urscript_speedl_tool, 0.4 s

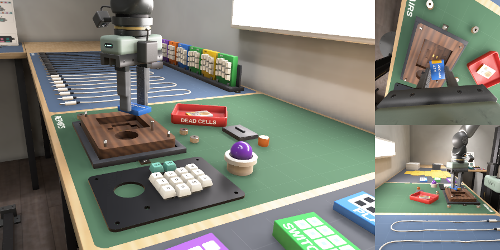R -94 168 592, 0 100 0, 57 0 82, 35. Base. Camera 235, 1 34 94, 100 -3 0

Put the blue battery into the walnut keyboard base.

speedl(in_tool([0.051, -0.016, 0.038, 0.00, 0.00, 1.08]), a=5)
rq_move(255)
set_base([0.000, 0.000, 0.000])
